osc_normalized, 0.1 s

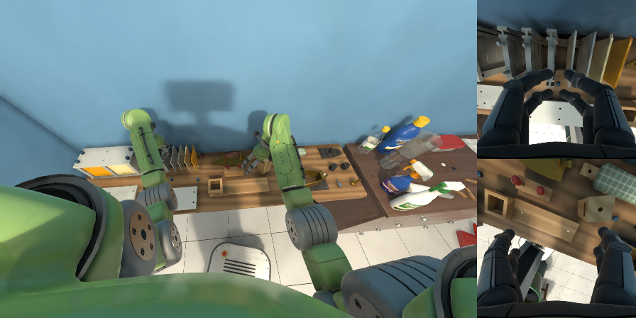R 498 -16 1026, 2 12 -99, 61 -79 -9, 126, tips 18 -74 147, 18 74 147, -18 74 147, -18 -74 147. L 499 477 995, 12 9 -99, 28 -96 -6, 15, tips 18 18 145, 18 -13 145, -18 -13 145, -18 13 145. Base. Camera 103 14 1653, 54 9 -84, 17 -99 0

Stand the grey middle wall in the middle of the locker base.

[0.000, 0.000, 0.000, 0.000, 0.000, 0.000, -1.00, 0.000, 0.000, 0.000, 0.000, 0.000, 0.000, 0.000, 0.000, 0.000, 0.000, 0.000, 0.000, 0.012, 0.007, -0.005, 0.000, 0.000, 0.000, 0.64, 0.000, 0.000, 0.000, 0.000, 0.000, 0.000, 0.000, 0.000, 0.000, 0.000, 0.000, 0.000, 0.000, 0.000, 0.000]
